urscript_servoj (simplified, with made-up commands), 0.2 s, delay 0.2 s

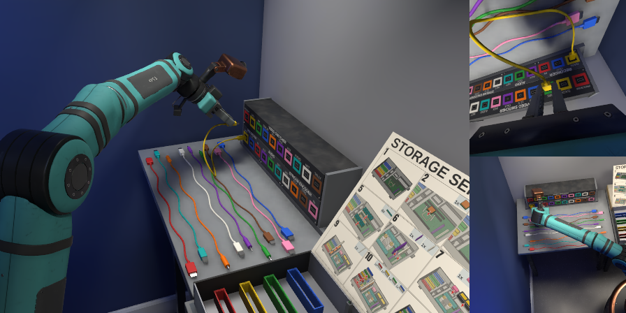R joints -3 22 73 -42 65 74, 961 -95 159, 38 -60 -71, 86 52 2, 16. Camera -97 -401 641, 85 23 -48, 27 -96 2
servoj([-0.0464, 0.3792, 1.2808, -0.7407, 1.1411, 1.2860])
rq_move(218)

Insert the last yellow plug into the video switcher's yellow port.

servoj([-0.0318, 0.4283, 1.2350, -0.7120, 1.0538, 1.1991])
rq_move(254)
